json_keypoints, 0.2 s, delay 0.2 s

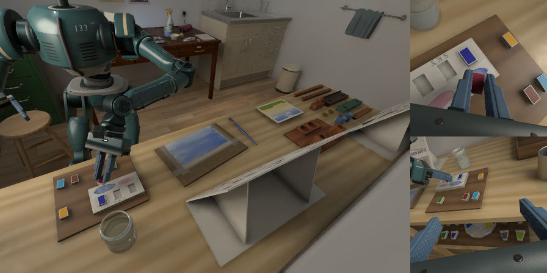R 441 -141 142, 73 57 -38, 56 -82 -14, 110. L 611 131 63, 57 -31 -76, -47 -88 1, 18. Base. Camera 1005 303 531, -72 23 -65, 24 97 7
{"right": {"points": [353.7, -209.1, 188.2, 404.7, -88.1, 151.2, 477.7, -194.1, 133.3]}, "left": {"points": [542.5, 168.2, 154.3, 602.0, 114.2, 63.1, 619.7, 147.6, 62.7]}, "base": [0.0, 0.0, 0.000]}

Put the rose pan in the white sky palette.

{"right": {"points": [353.7, -209.1, 188.2, 404.7, -88.0, 151.3, 477.8, -194.1, 133.4]}, "left": {"points": [558.4, 167.3, 153.1, 632.1, 137.1, 61.9, 637.8, 168.9, 61.7]}, "base": [0.1, -0.1, 0.000]}
